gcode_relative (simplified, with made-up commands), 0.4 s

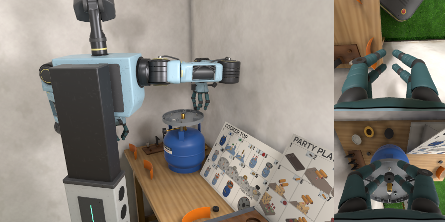R 448 -329 1021, -3 6 -100, -82 -57 -1, 32, tips 19 -24 131, 19 24 131, -19 18 130, -19 -19 131. L 383 116 848, 0 0 -100, -57 82 0, 12, tips 18 14 131, 19 -14 131, -19 -14 131, -19 14 131. Base. Camera -959 -549 1466, 91 26 -31, 26 -97 -5

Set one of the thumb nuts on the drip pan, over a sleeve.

T1 G91 G1 X-0.2 Y-0.1 Z-15.5 A0.3 B0.1 C0.0 S32.4
T2 G91 G1 X0.0 Y0.0 Z0.0 A0.0 B0.0 C0.0 S11.6
